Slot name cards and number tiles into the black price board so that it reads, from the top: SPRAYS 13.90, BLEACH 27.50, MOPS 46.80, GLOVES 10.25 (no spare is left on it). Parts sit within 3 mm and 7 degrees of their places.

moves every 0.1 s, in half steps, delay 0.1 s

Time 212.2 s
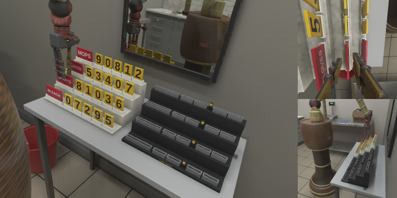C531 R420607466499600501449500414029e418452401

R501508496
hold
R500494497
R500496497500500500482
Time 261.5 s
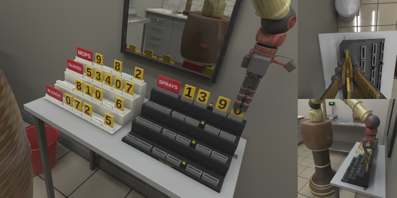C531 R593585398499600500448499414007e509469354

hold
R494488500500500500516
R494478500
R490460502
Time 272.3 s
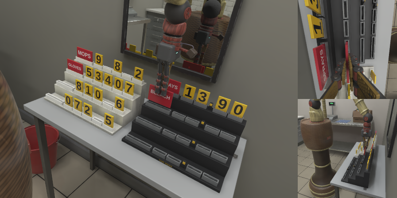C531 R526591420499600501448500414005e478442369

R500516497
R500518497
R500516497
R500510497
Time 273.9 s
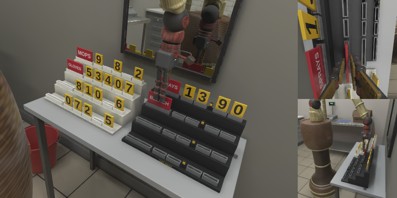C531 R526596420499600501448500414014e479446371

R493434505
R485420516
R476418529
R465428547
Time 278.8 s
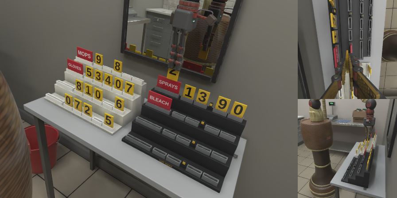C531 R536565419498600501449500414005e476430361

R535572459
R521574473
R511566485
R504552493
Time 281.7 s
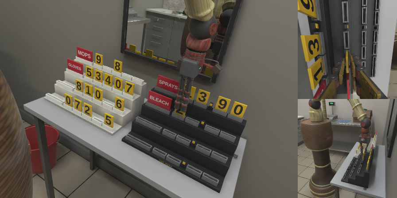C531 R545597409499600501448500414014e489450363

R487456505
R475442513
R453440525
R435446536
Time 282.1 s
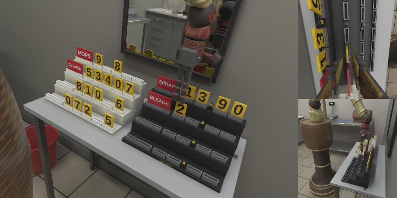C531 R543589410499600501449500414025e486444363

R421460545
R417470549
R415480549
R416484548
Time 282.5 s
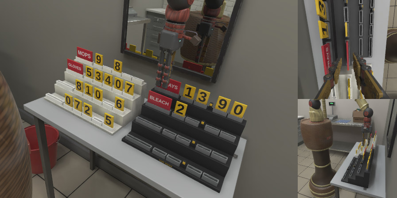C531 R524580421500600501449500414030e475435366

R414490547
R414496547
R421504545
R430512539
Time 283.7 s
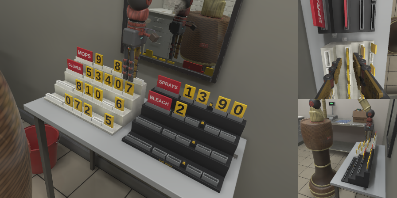C531 R495586439499600500448500414030e460437379

R500506497501500501500
R500518497
R501534496
R498542496500500500488
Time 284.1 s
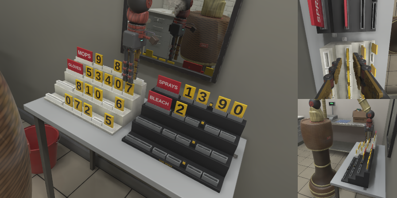C531 R496589439499600501449500414030e461439379

R498536496
R500522497
hold
R498500496
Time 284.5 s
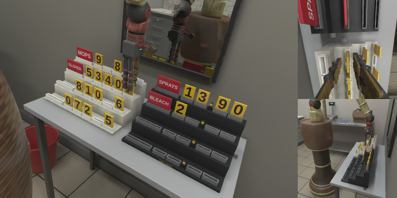C531 R496597439499600501449500414028e462444382

R500496497
R500496497500500500481
hold
hold
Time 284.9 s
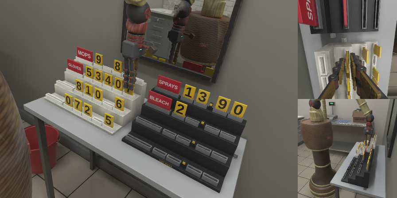C531 R496597439499600501448500414011e462444382

hold
hold
hold
hold
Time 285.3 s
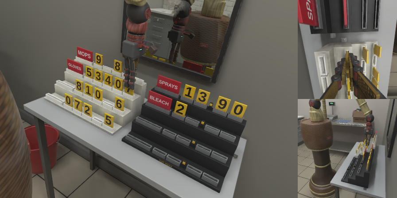C531 R496597439499600501448500414005e462444382

R500486497
R500474497
R501456496
R507442493
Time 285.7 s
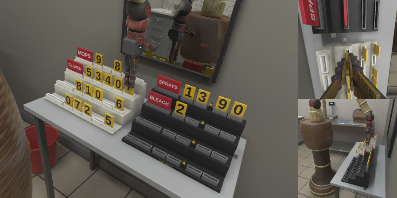C531 R496594439499600501448500414005e462443381

R523430483
R541426473
R561430463
R573442455
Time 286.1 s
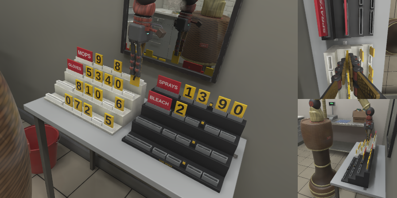C531 R502579435499600501448501414005e462434375

R578456450
R582462448
R585468448
R587474446
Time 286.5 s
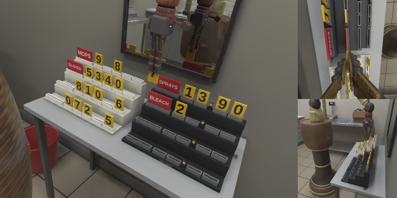C531 R520570424498600501448500414005e468429366

R585480445
R587482446
R587490446
R584500446
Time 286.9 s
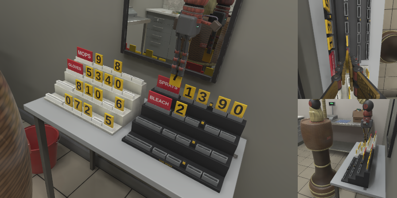C531 R536567414498600501449500414005e477429359

R574522451
R560542460
R543562471
R527572482
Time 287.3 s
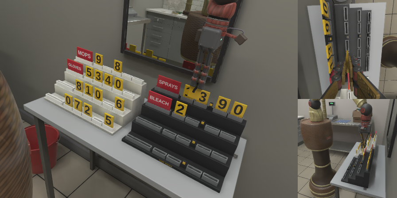C531 R553572404498600501449500414005e487436356

R514566491
R504552496
R499534499
R496520499
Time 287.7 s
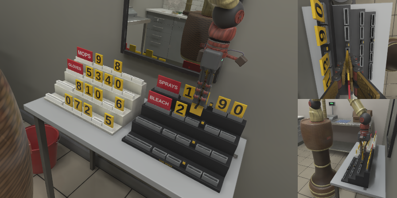C531 R557588402498600501448500414005e493446357

R497506500
R497500497
hold
hold
hold
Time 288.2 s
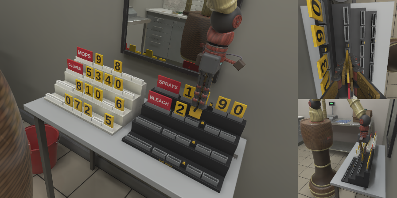C531 R557589402499600501448500414005e494448357

hold
R497496500
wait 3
R496504499500500497500
R494512497
R494516497
R499516499
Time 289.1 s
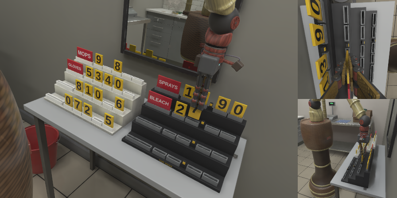C531 R557591402500600501449500414005e493449358

R499518499
R499518499
R499514499
R499510499
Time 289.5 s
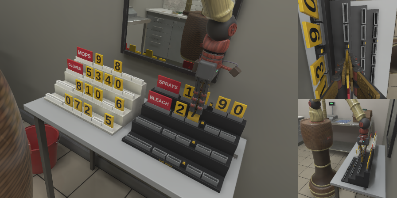C531 R557596402500600501449500414005e495452358

hold
R499500499
hold
hold
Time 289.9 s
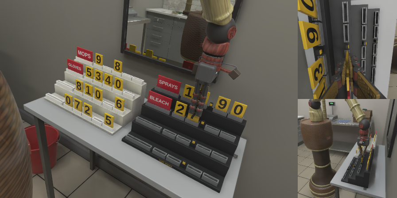C531 R557597402499600501449501414005e495453359

R499496499
hold
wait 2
R499498499500500500510
R499498499500500500508
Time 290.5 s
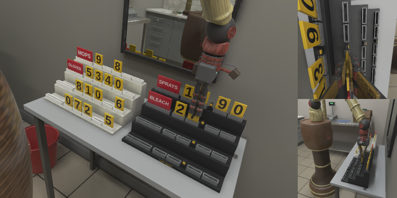C531 R557597402500600501449500414005e495453359

hold
hold
R499496499
hold
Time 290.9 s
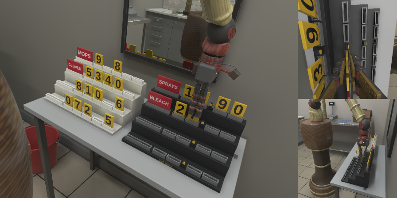C531 R557597402499600501449500414014e495453359

R499490499500500500516
R497482497
R492468503
R476448511
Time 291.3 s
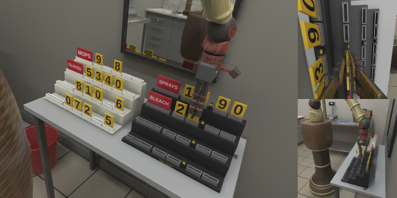C531 R557596402499600501449500414014e495452358

R457438523
R434440537
R416452548
R409464552
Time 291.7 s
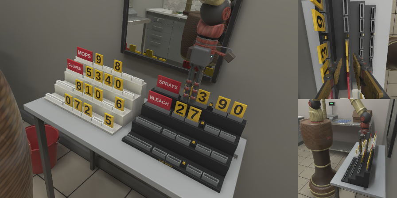C531 R548585407500600501448501414030e487442360

R406476553
R406482553
R408486554
R408488554
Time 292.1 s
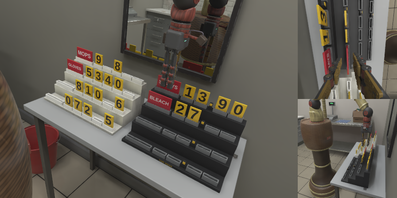C531 R528579419500600500449500414030e475434365

R406492553
R406494553503500503500
R406496553
R406496553
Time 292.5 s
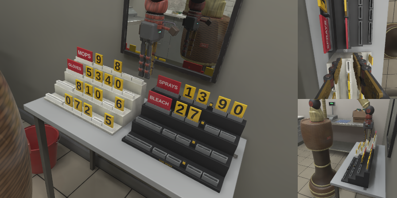C531 R510578430500600500448500414030e464432372

R406494553
R406494553
R408496554
R408498554
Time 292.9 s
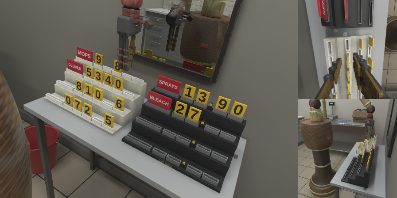C531 R487577444500600501448501414030e453431378

R409502552
R408504551
R409508550
R415512549
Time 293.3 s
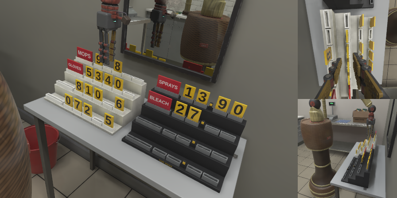C531 R467578456500600501448501414030e443433385

R424518545
R441522533
R460524520
R481520509
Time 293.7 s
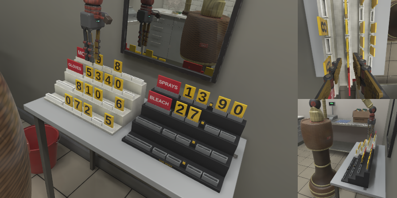C531 R450583466500600501448500414030e434439392

R493512502
hold
hold
hold
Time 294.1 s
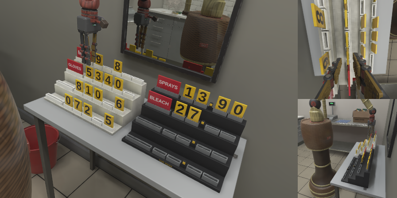C531 R448587468499600501448501414030e433442394

hold
hold
R503496497
hold
R501496496
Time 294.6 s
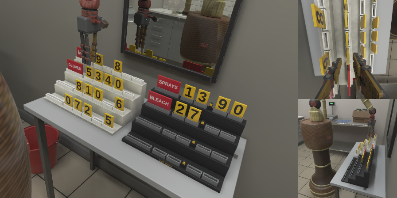C531 R448586468499600501448501414030e433442394

hold
hold
R500506497
R498518496
R500534494
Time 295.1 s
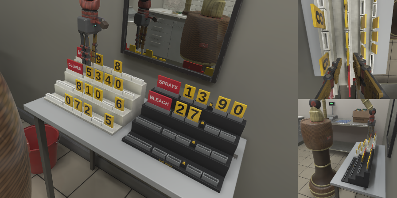C531 R448588467499600501448501414030e433442394

R500540497500500500488
R500534497
R500522497
R500508497
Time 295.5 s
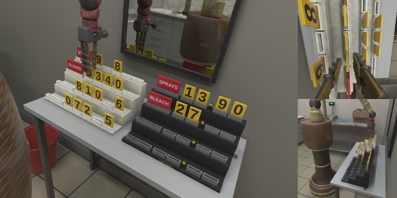C531 R448596468499600501448500414030e434448397

hold
hold
R500496497500500500481
hold
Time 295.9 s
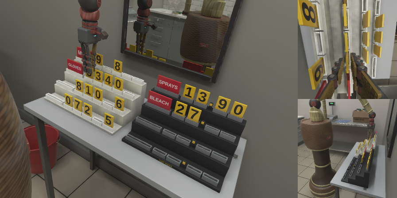C531 R448597467499600501448500414017e434449397

R500496497
hold
hold
hold
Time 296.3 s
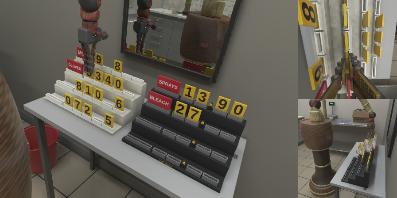C531 R448597467499600501448500414005e434449397

R500494497
R500484497
R500472497
R501452496
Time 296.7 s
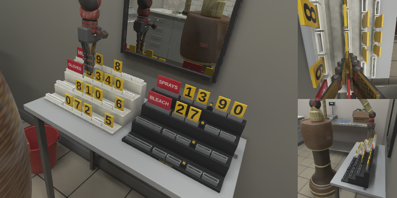C531 R448595468499600501448500414005e434448397

R503434494
R508412494
R515402487
R530400479
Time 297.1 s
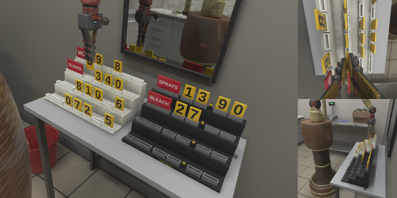C531 R449583467499600501448501414005e433439392

R547412469
R566438460
R580464451
R589484443
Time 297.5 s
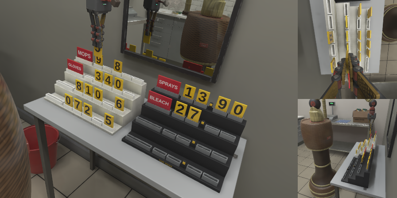C531 R458565461499600501448501414005e437427383

R592494443
R592500440
R592502440
R593500442
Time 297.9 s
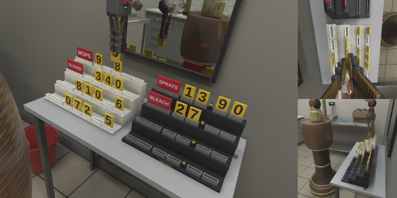C531 R481564447498600501449500414005e447424376

R593500442
R592500440
R591500442
R592500443
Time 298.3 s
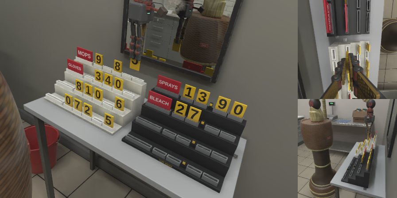C531 R501565435498600501449500414005e457424370

R593500442
R593500442
R593502442
R591502442
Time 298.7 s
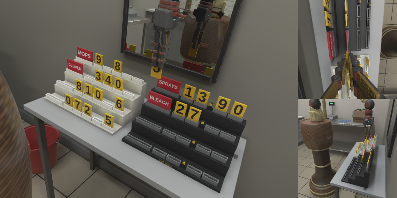C531 R522566423498600501449500414005e468426364

R592500443
R591500442
R593500442
R592506440
